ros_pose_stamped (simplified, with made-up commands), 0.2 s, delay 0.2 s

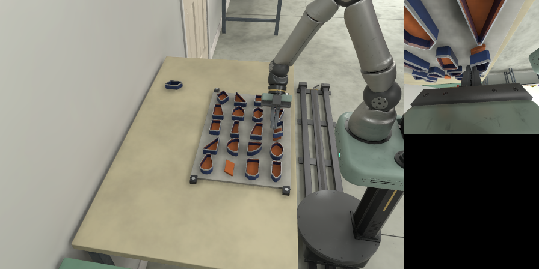R 390 45 57, -1 67 -74, -100 -1 0, 1. Base. Camera 441 1004 915, 17 -70 -69, -98 -19 -5
pose: {position: {x: 0.3899, y: 0.0453, z: 0.0575}, orientation: {x: -0.664, y: 0.655, z: 0.257, w: 0.253}}
gripper: {position: 0.0013}
base: {forward: 0.0000, left: 0.0000, turn_left: 0.000}

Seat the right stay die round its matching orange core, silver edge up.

pose: {position: {x: 0.3912, y: 0.0454, z: 0.0453}, orientation: {x: -0.664, y: 0.655, z: 0.257, w: 0.253}}
gripper: {position: 0.0003}
